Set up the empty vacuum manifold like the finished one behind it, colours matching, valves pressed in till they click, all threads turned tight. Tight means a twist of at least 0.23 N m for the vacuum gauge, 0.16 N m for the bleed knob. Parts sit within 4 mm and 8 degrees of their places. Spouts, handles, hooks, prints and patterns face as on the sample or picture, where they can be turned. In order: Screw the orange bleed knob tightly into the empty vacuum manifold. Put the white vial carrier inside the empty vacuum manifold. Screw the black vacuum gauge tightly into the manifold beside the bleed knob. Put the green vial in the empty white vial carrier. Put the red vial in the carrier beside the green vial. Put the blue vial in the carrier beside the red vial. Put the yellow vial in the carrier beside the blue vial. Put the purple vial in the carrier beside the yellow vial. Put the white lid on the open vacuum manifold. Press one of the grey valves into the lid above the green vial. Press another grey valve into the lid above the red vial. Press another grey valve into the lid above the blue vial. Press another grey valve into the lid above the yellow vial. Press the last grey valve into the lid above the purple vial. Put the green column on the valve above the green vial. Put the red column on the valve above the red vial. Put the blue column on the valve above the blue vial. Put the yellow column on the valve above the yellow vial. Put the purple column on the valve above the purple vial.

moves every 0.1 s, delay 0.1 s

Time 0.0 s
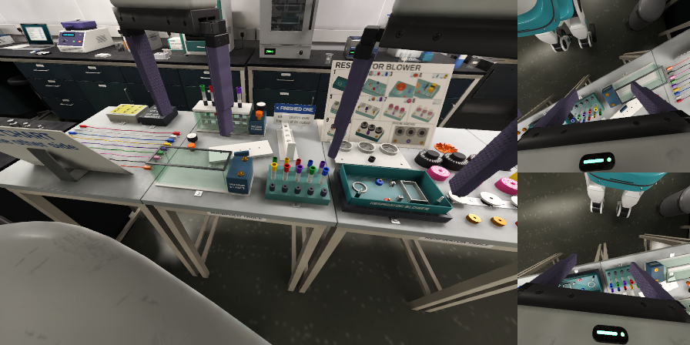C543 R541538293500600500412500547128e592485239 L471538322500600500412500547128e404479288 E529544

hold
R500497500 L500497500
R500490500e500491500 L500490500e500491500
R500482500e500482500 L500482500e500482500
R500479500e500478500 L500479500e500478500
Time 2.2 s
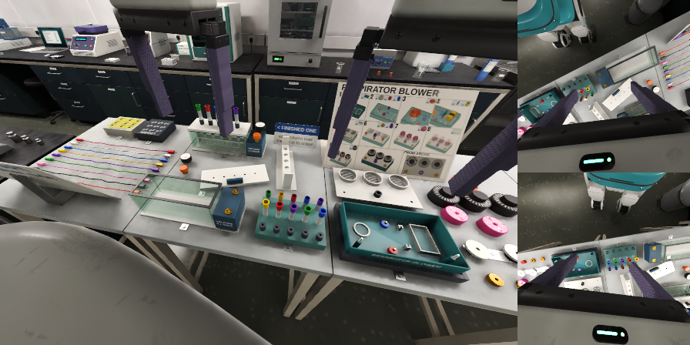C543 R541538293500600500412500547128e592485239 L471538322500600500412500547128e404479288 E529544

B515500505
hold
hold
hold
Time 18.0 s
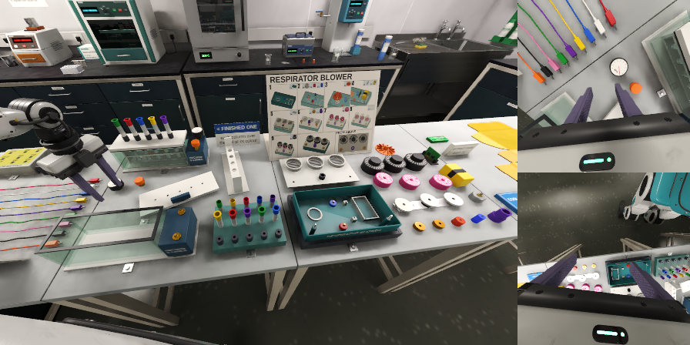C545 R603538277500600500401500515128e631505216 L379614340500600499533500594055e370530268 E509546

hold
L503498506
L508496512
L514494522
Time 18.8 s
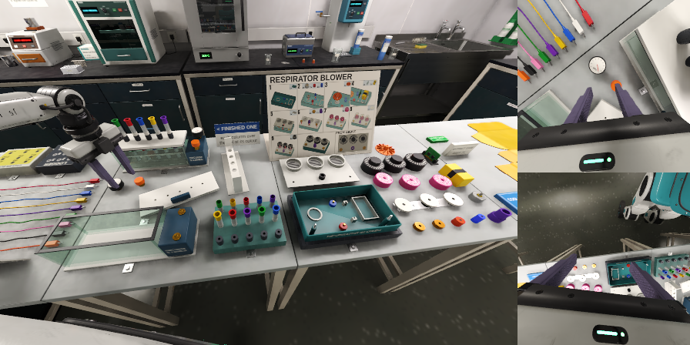C545 R603538277500600500401500515128e631505216 L387611353500600500533500594055e379527281 E509546

L505510509
L500507502
hold
hold
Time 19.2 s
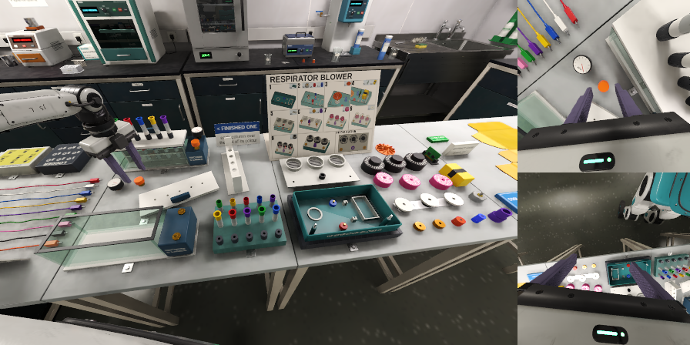C545 R603537277500600500401500515128e631505216 L390614359500600499533500594055e384528287 E509546

L501504500
L500509500
L500515499
L500519499
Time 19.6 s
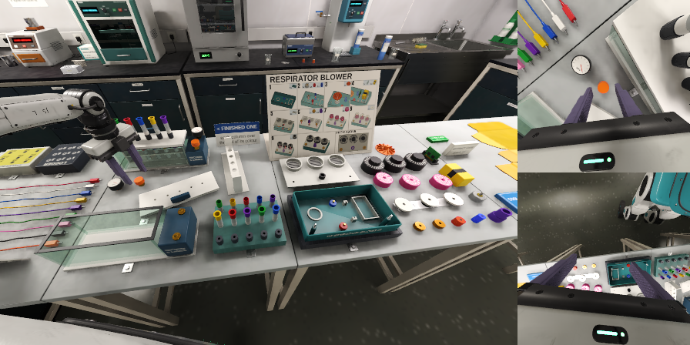C545 R603538277500600500401500515128e631505216 L390617359500600500533500594055e384529287 E509546

L501517499
L500511500500500500471
L500505500
hold
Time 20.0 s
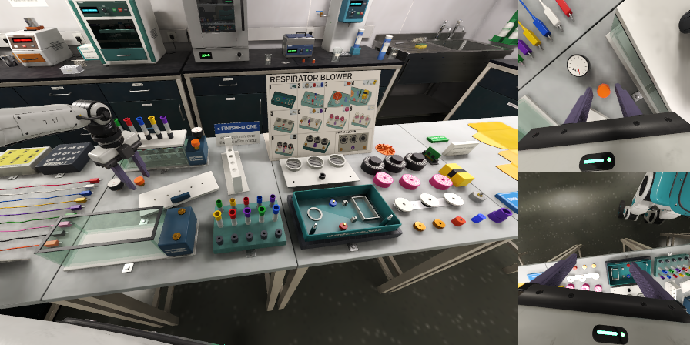C545 R603538277500600500401500515128e631505216 L391623359500600500533500594055e385532288 E509546

hold
hold
hold
L500498500
L500492500500500500496
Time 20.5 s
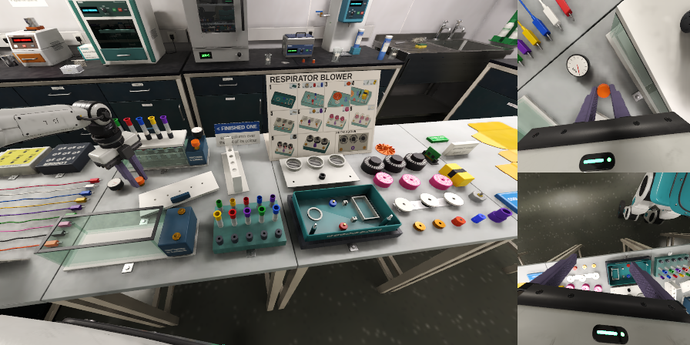C545 R603538277500600500401500515128e631505216 L391623359500600500533500594029e385532288 E509546

L502484498500499500500
L510472490500497500500
L519463480500496500500
L528463471500496500500
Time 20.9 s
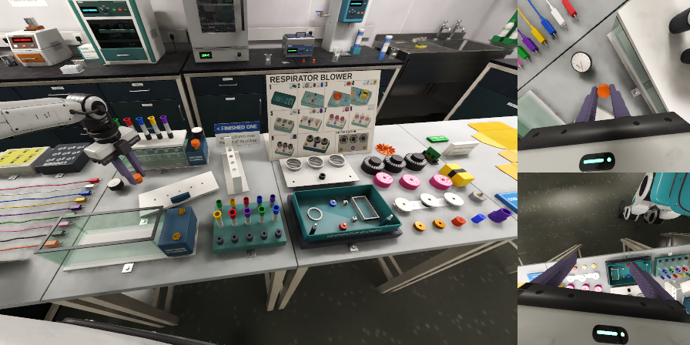C545 R603538277500600500401500515128e631505216 L393616357500600500531500595029e382528285 E509546

L534468464499495500500
L538474460499495500500
L540478458499495499500e489494482
L541481457499495499500e493494487
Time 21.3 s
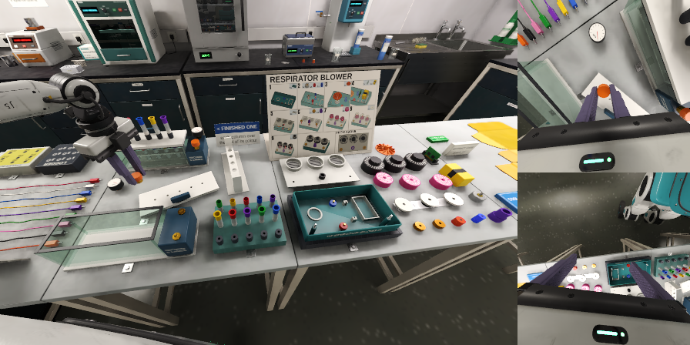C545 R603538277500600500401500515128e631505216 L407602343499600501524499597029e375524275 E509546

L542483456498495499500
L543486456498495499500
L543488456499495499500
L543490455499495500500
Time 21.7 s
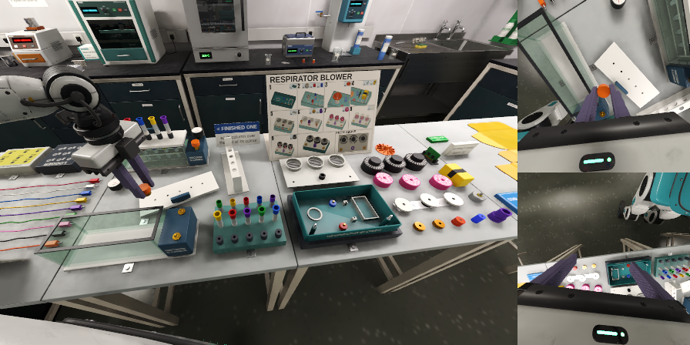C545 R603538277500600500401500515128e631505216 L425594324500600501517499599029e372522270 E509546

L542493455499495500500e509488510
L540502459498495499500e511487513
L534510465498495499500
L521515478
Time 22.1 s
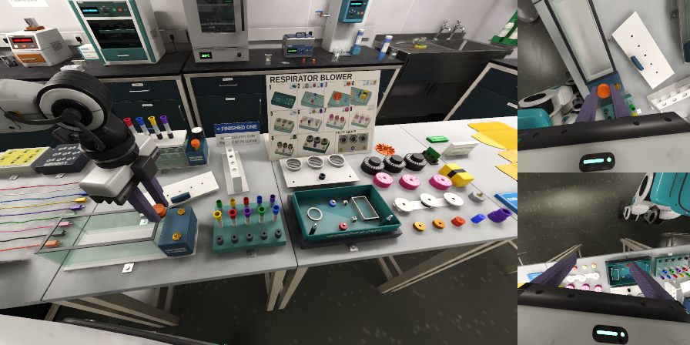C545 R603538277500600500401500515128e631505216 L443592306499600501509499600029e375518274 E509546

L509516491499499499500
L503511498
hold
hold
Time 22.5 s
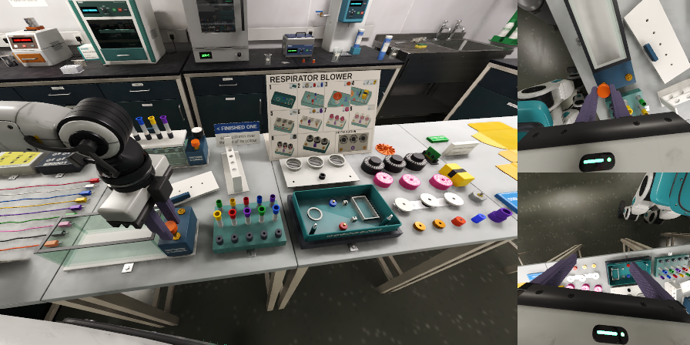C545 R603537277500600500401500515128e631504216 L449597300500600500506500600029e378517277 E509546

hold
L500501500500497500500
L500501500500494500500
L500502499500495500500
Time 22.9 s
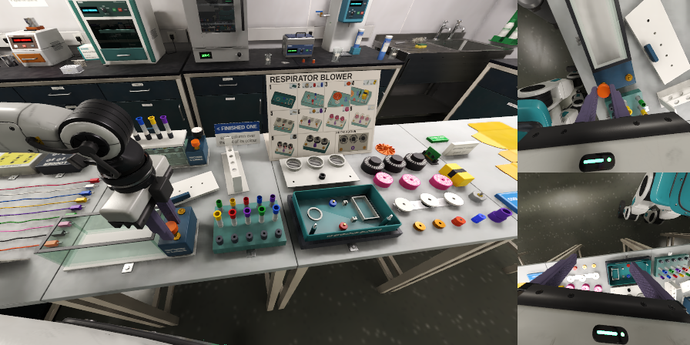C545 R603537277500600500401500515128e631505216 L449598300500600500503500600029e378518277 E509546

L501504499500496500500
L500506499
L500506500
L500506500
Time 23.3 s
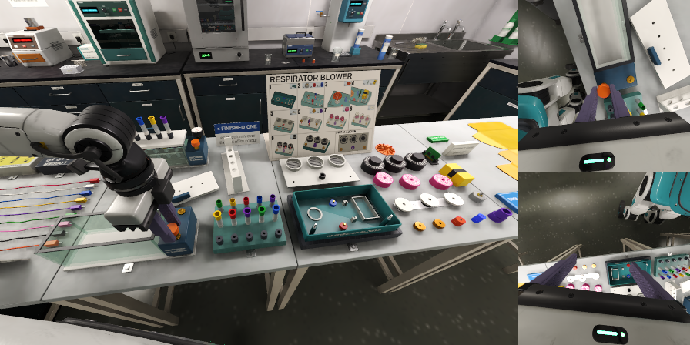C545 R603538277500600500401500515128e631504216 L449600299500600500498500600029e378518278 E509546

L500505500
L500503500
hold
hold
L499501500500523500490
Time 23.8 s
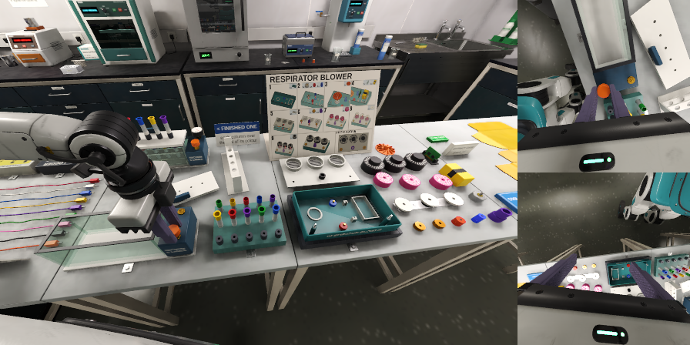C545 R603538277500600500401500515128e631505216 L449601300500600500498500600029e378519278 E509546

L499501500500546500500e500499500
L499501500500554500500
L499501500500555500500
L500501500500556500500
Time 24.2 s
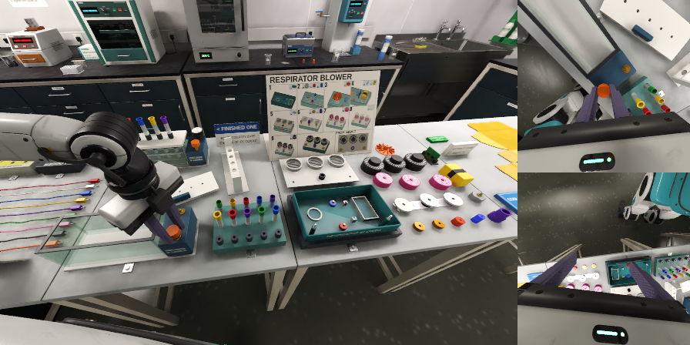C545 R603538277500600500401500515128e631505216 L449602300500600500550500586028e378519278 E509546

L500501501500556500500e499500500
L500501501500555500500
L500501501500555500500
L500501501500556500500e499501500
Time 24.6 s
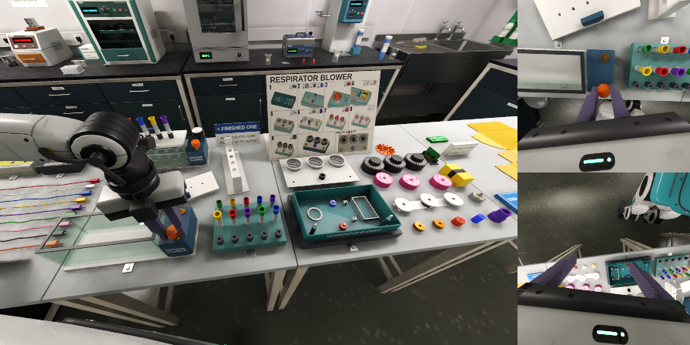C545 R603538277500600500401500515128e631505216 L449602299500600500598500521028e378520279 E509546

L500501501500556500500
L501501501500555500500e499499500
L501501501500555500500
L501501501500555500500
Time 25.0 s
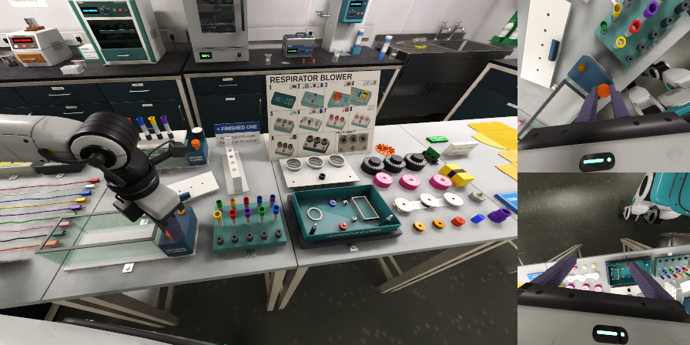C545 R603538277500600500401500515128e631505216 L449602299500600500581500441028e378520279 E509546

L501501501500555500500e499499500
L502501500500556500500
L502501500500556500500
L502501500500555500500
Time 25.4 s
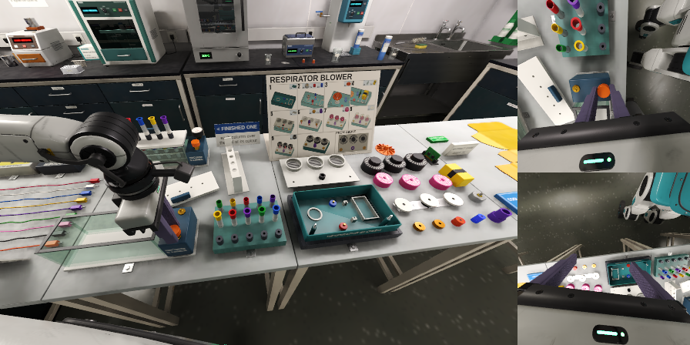C545 R603538277500600500401500515128e631505216 L449602300500600500511500401028e378520278 E509546

L502501500500555500500e499499500
L502501499500556500500
L502501499500556500500
L501501499500555500500
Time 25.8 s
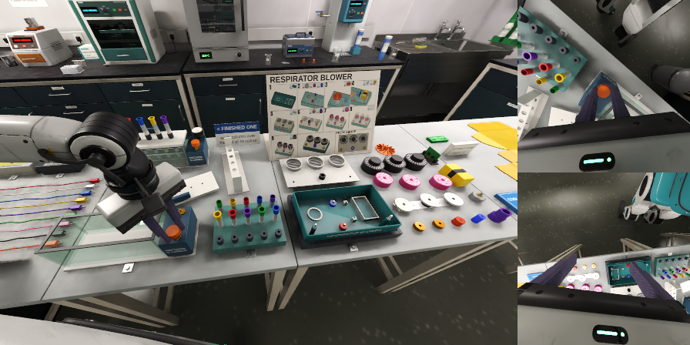C545 R603538277500600500401500515128e631505216 L449602300500600500434500425028e378521278 E509546

L501501499500555500500e502499501
L501501499499555500500
L501501499499556500500
L501501499500556500500e501500501
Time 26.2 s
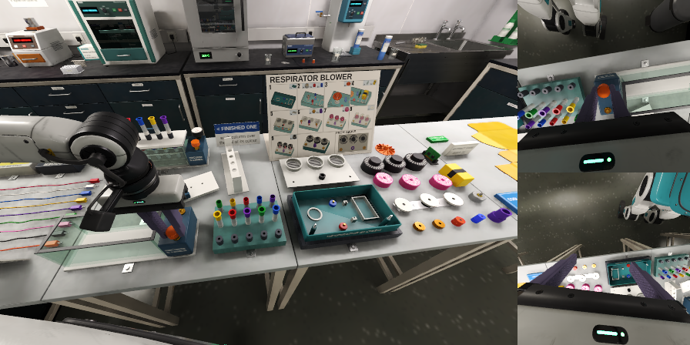C545 R603538277500600500401500515128e631505216 L449602300500600500400500498028e378521278 E509546

L500501499500555500500
L500501499500555500500
L500501499500551500500
L500501499500532500500
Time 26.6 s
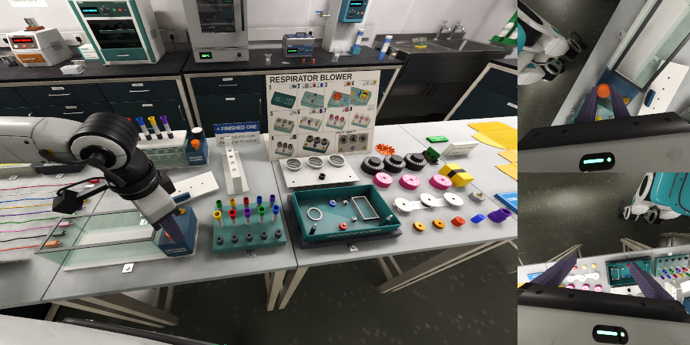C545 R603538277500600500401500515128e631505216 L449602300500600500432500573028e378522278 E509546

Le501496500
L499501499500502500500
hold
hold
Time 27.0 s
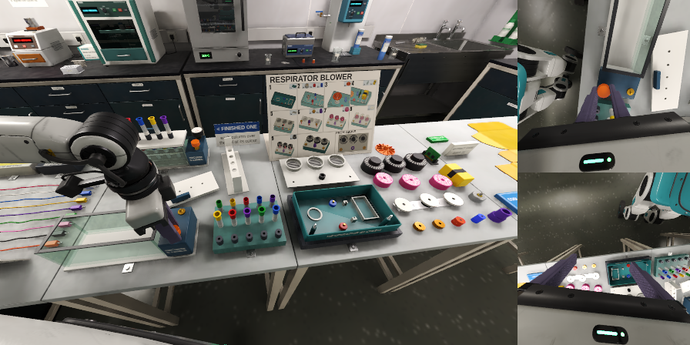C545 R603538277500600500401500515128e631505216 L449602300500600500456500590028e378522278 E509546

L500500500500500500500
hold
hold
hold
L500500500500500500510
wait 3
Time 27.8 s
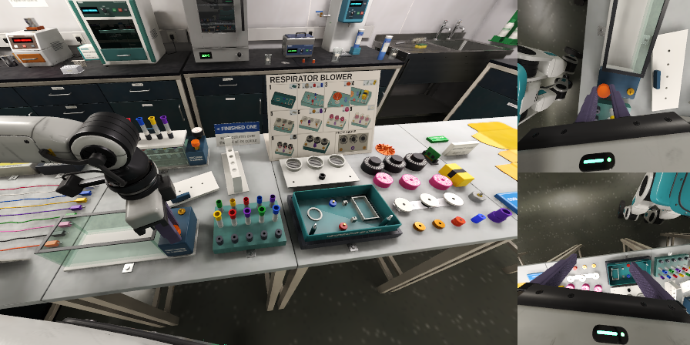C545 R603538277500600500401500515128e631505216 L449602300500600500456500590030e378522278 E509546

L500500500500498500500
L499500500500480500500
L499501499500459500500
L500501499500448500500e502499501
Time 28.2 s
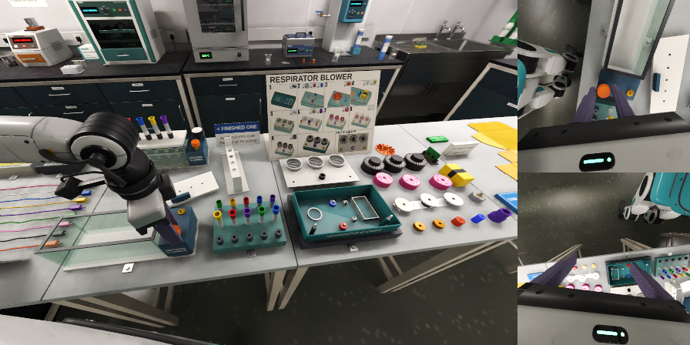C545 R603538277500600500401500515128e631505216 L449602300500600500445500584038e378522278 E509546

L500500500500446500500
L500499500500445500500
L500500500500445500500e500499500
L500500500500445500500
